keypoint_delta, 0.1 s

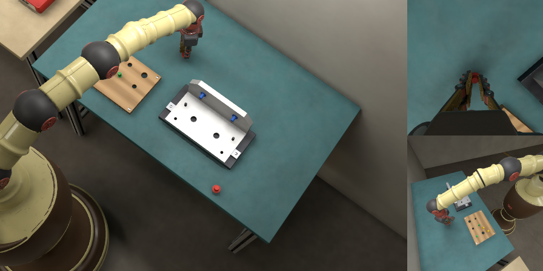R 106 1744 961, 0 100 0, 15 0 -99, 15. Base. Camera 1783, 9 94 33, 100 -10 0

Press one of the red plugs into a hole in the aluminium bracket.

R499499499502500486497500516 B500500500
